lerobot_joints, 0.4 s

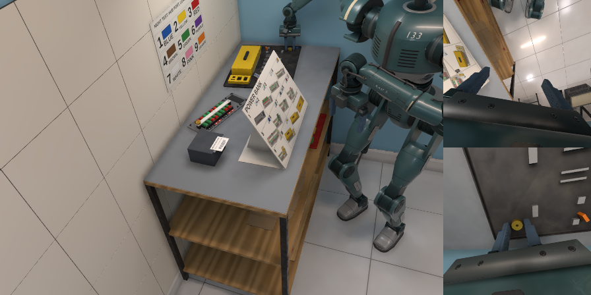R joints 68 125 -121 74 122 -49 67, -27 -718 24, 0 0 -100, 72 -70 0, 30. L joints 87 26 -75 106 91 -104 79, 411 67 223, 0 0 -100, 0 100 0, 110. Torso joints 414. Base. Camera 1204 698 1044, -33 -66 -68, -83 55 -13
{"right_j1.pos": 68.5, "right_j2.pos": 124.6, "right_j3.pos": -121.0, "right_j4.pos": 73.6, "right_j5.pos": 122.3, "right_j6.pos": -49.3, "right_j7.pos": 67.3, "right_grip.pos": 27, "left_j1.pos": 86.7, "left_j2.pos": 26.3, "left_j3.pos": -74.7, "left_j4.pos": 105.7, "left_j5.pos": 90.9, "left_j6.pos": -104.1, "left_j7.pos": 79.1, "left_grip.pos": 100, "t1.pos": 413.8, "forward.pos": 0.0, "left.pos": 0.0, "turn_left.pos": 0.0}

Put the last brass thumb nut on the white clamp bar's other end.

{"right_j1.pos": 69.2, "right_j2.pos": 124.1, "right_j3.pos": -122.0, "right_j4.pos": 73.2, "right_j5.pos": 122.4, "right_j6.pos": -48.8, "right_j7.pos": 67.2, "right_grip.pos": 27, "left_j1.pos": 86.7, "left_j2.pos": 26.3, "left_j3.pos": -74.7, "left_j4.pos": 105.7, "left_j5.pos": 90.9, "left_j6.pos": -104.1, "left_j7.pos": 79.2, "left_grip.pos": 100, "t1.pos": 413.8, "forward.pos": 0.0, "left.pos": 0.0, "turn_left.pos": 0.0}
